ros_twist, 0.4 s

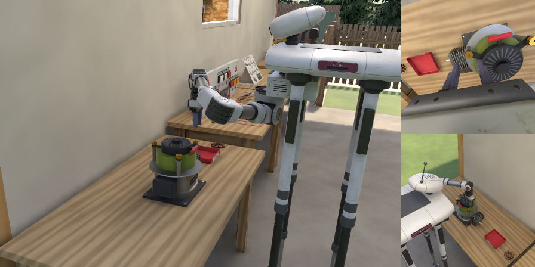R 561 35 319, 0 1 -100, 0 100 1, 40. Base. Camera -17 1576 850, 32 -89 -33, -94 -35 3

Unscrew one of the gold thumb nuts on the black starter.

twist: {linear: {x: 0.001, y: 0.007, z: -0.117}, angular: {x: 0.00, y: 0.00, z: 0.00}}
gripper: {position: 0.040}
cmd_vel: {linear: {x: 0.000, y: 0.000}, angular: {z: 0.000}}
